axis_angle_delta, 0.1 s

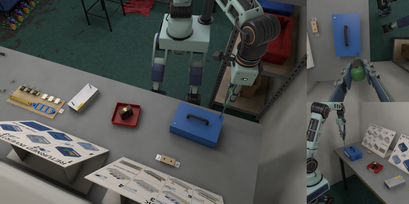R 523 230 244, 1 1 -100, -100 1 -1, 30. Base. Camera 976 63 875, -52 -14 -84, -18 98 -5

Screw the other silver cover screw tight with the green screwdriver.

position: 0.2 0.0 -0.5; rotation: 0.00 0.02 -1.00 29.4; gripper: 0.0
base: 0.0 0.0 0.0
